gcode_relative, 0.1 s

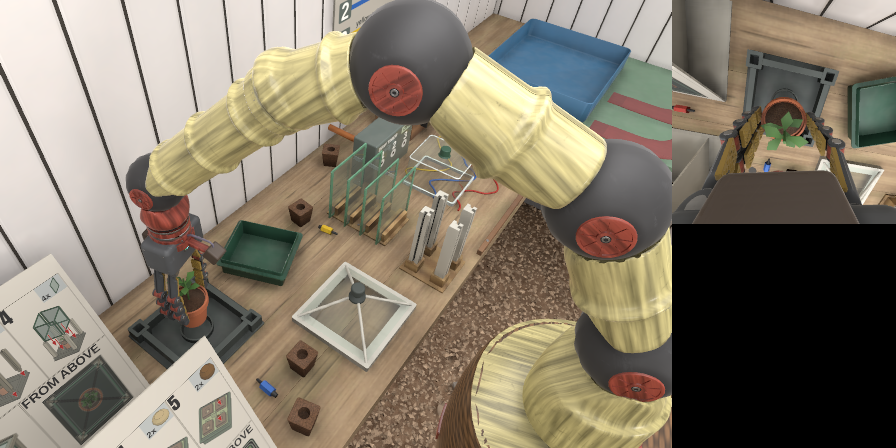R 707 26 117, 1 -1 -100, 1 -100 1, 67. Camera 290 434 879, 23 -65 -72, -92 -38 5

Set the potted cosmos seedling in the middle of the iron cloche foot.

G91 G1 X0.1 Y-0.1 Z-3.8 A0.0 B0.0 C0.0 S63.5
